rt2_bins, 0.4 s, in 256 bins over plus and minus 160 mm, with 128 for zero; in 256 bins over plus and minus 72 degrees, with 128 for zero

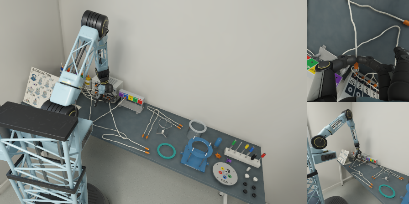R 636 -67 939, -1 -23 -97, -25 94 -22, 0, tips 0 -15 159, 30 107 169, 0 5 161, -30 108 169. Base. Camera -588 -432 2015, 78 1 -62, 15 -97 17

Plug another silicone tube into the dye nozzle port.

0 177 98 119 121 117 102 255 128 130 127 128 127 128 128 126 126 128 127 128 128 128 128
